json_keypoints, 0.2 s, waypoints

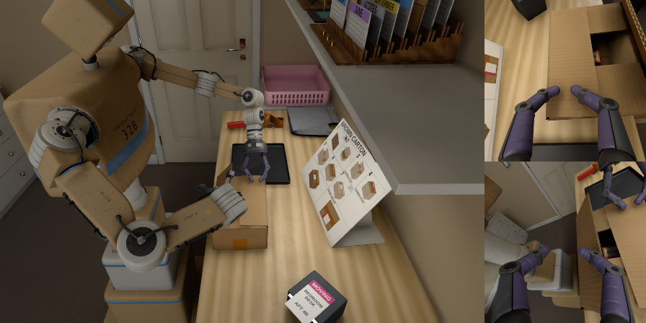R 332 -99 203, -27 83 -49, 87 -1 -49, 46, tips 0 -34 146, 0 29 146. L 476 47 131, 2 -65 -76, -100 2 -5, 16, tips 0 16 146, 0 -16 146. Base. Camera 435 -843 872, -1 80 -60, 100 0 -2
{"right": {"points": [363.8, -198.3, 262.5, 302.9, -98.6, 219.5, 360.7, -99.0, 187.4], "thumb": [0.0, -33.9, 146.1], "index": [0.0, 28.8, 146.4]}, "left": {"points": [473.2, 125.1, 222.8, 457.9, 47.8, 130.5, 493.6, 47.0, 132.2], "thumb": [0.0, 16.4, 145.9], "index": [0.0, -16.0, 146.2]}, "base": [0.0, 0.0, 0.000]}

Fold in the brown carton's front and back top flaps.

{"right": {"points": [374.6, -197.1, 241.8, 311.3, -98.6, 195.7, 379.4, -100.0, 161.8], "thumb": [0.0, -33.8, 146.1], "index": [0.0, 39.3, 146.9]}, "left": {"points": [473.2, 125.2, 220.9, 457.7, 48.2, 128.4, 494.1, 47.4, 130.1], "thumb": [0.0, 16.6, 146.3], "index": [0.0, -16.0, 146.9]}, "base": [0.0, -0.2, 0.000]}
